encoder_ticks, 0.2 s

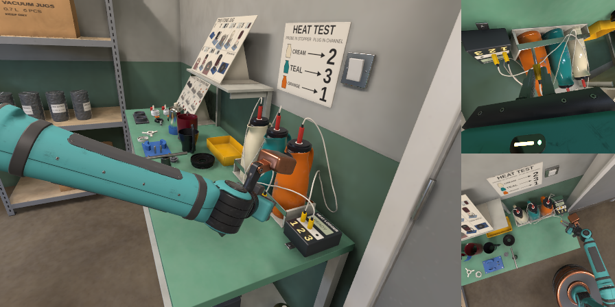R joints 35 8 109 80 39 -92, 785 -336 151, 88 14 -45, -9 99 13, 13. Camera 284 -610 552, 71 56 -43, 64 -77 5
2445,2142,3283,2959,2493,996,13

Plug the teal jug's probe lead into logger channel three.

2437,2173,3268,3147,2405,824,0
